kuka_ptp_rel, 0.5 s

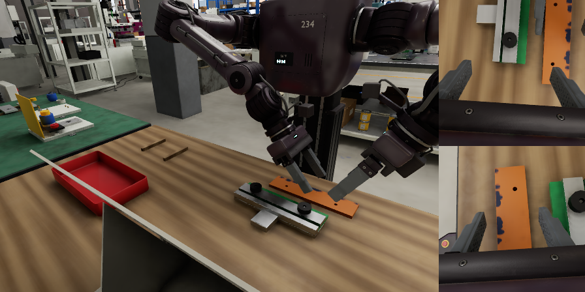R joints 101 9 -117 105 -22 1 -84, 381 185 898, -1 65 -76, 100 0 -1, 67. L joints 121 80 -123 111 -61 27 -147, 453 273 962, 13 -53 -84, -99 2 -17, 100. Torso joints 697. Base. Camera 894 366 1240, -67 -60 -43, -65 76 -5

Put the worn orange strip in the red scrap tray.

R: PTP_REL {A1 0.00, A2 0.05, A3 -0.01, A4 0.01, A5 0.02, A6 0.03, A7 -0.03}
L: PTP_REL {A1 -0.48, A2 11.91, A3 2.46, A4 1.94, A5 3.02, A6 1.35, A7 11.49}
